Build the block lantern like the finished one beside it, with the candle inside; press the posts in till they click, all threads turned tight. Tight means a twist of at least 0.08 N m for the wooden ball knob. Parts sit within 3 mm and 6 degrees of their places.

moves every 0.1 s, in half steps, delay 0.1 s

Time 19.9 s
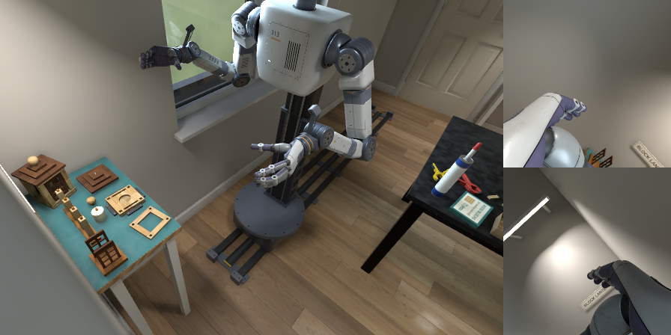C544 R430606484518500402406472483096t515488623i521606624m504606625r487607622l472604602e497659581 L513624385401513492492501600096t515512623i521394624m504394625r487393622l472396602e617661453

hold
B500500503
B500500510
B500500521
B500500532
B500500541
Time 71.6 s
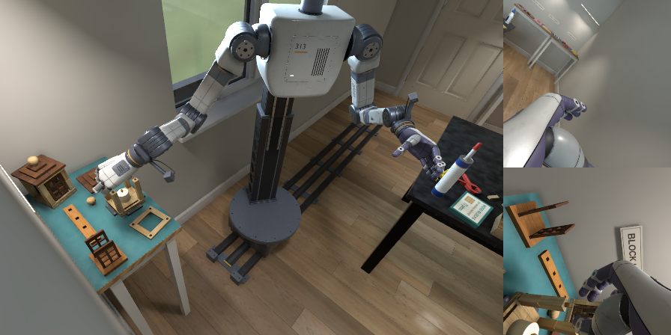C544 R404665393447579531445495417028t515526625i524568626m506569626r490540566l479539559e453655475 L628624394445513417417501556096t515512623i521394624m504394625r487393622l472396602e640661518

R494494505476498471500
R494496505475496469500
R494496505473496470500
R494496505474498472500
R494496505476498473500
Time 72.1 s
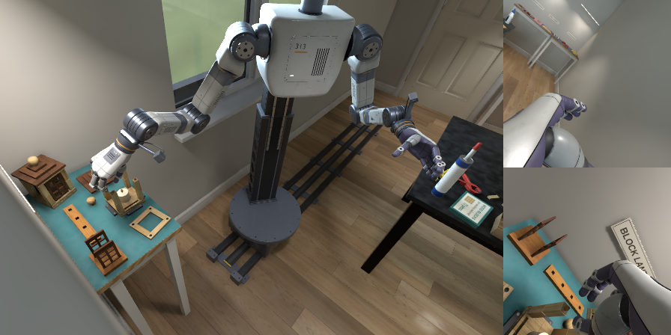C544 R403663393469594511445492417028t515526625i524568626m506569626r490540566l479539560e456656477 L628624394445513418417501556096t515512623i521394624m504394625r487393622l472396602e640661518

R494496505477496472500
R496498504479496473500
R494500503478498476500
R497510503485500484500
R497516503492500491500
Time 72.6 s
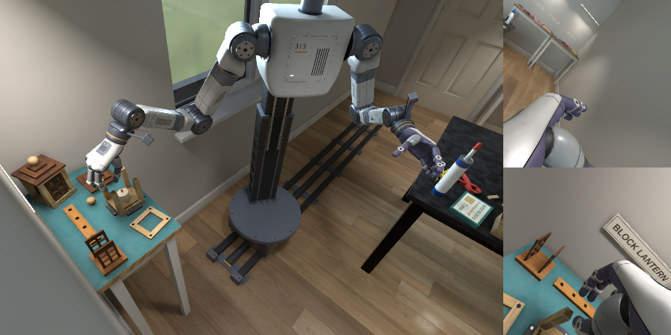C544 R403663393491599492445488417028t515526625i524568626m506569626r490540566l479539560e458658477 L628624394445513418417501556096t515512623i521394624m504394625r487393622l472396602e640661518

R499512501
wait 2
Ri500501500
Rt515507500i501513501m500505501r500500501
Rt540524491i502536497m501526504r500498514l500500504
Rt550544476i503561482m500557496r496524546l496508530
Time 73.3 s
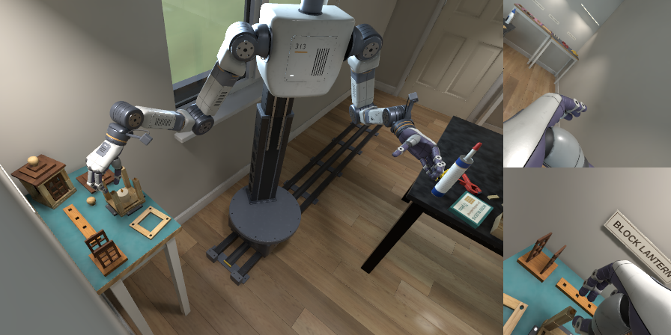C544 R402665394493599490445488418029t518527625i524571626m506570626r490540566l479539560e460659478 L628624394445513417417501556096t515512623i521394624m504394625r487393622l472396602e640661518

Rt536557461i502558474m499569482r493575548l487543544
Rt502558455i500536477m498554475r492604513l479577523
Rt489538470i500516485m498526483r496581485l482571498
Rt491515488i499503497m499510491r500528486l495538487
Rt498500501i496489510m499498502r501503498l500512491
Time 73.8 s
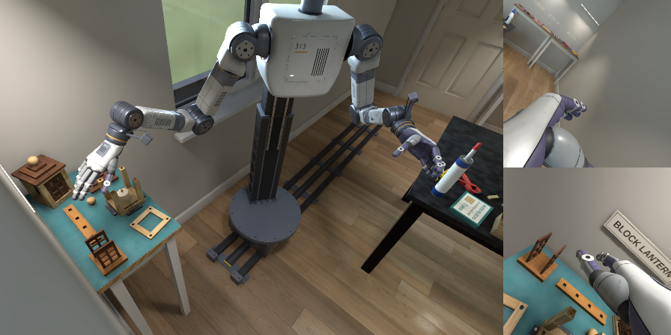C544 R402665394493599490445488418030t562599577i526640601m505648607r482635606l459607598e460659478 L628624394445513417417501556096t515512623i521394624m504394625r487393622l472396602e640661518

Rt498485511i491459526m499461519r501479513l502497502
Rt488472513i492429526m500412507r504430511l507462513
Rt476460508i496423513m502405470r506407476l515428496
Rt468457495i499446501m502437453r506428451l516431468
Rt476471493i499477497r503471453l506461458
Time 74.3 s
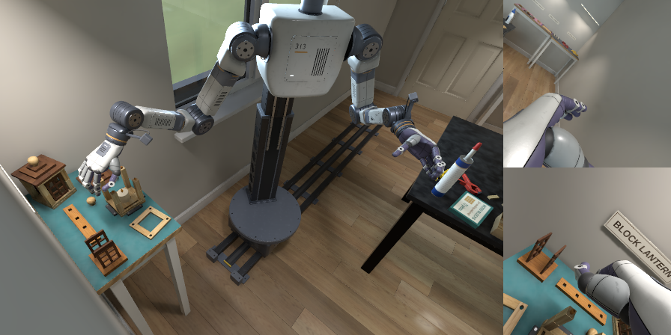C544 R402665394493599490445488418000t547576589i517575629m504565613r487569614l472578603e460659478 L628624394445513417417501556096t515512623i521394624m504394625r487393622l472396602e640661518

Rt486484496i500495499r501496479l505490475
Rt493495497i500496499m501499494r500500493l504500493
R500504500t497498498i500497499r500500498l501500496
R500514500499500499500t498498498i500497499m500500497
R500524500i500498500
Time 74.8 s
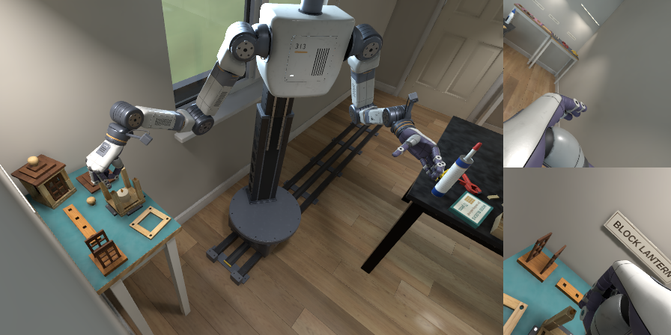C544 R402665394493599490445488418000t522546582i517550625m506544576r490540566l478538562e460659478 L628624394445513417417501556096t515512623i521394624m504394625r487393622l472396602e640661518

R500524500
R501520499
R501520499
R501524501
R500530503
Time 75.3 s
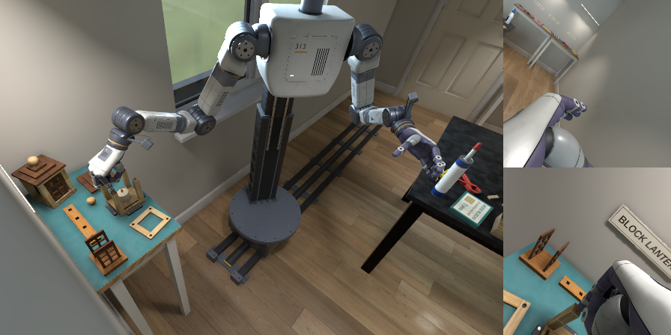C544 R403670393493599489445487418000t521544580i517546624m506544575r490540566l478538560e462660479 L628624394445513417417501556096t515512623i521394624m504394625r487393622l472396602e640661518

R499534501
R500534500i500503501
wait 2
Ri499504501
R501524501
R501508501
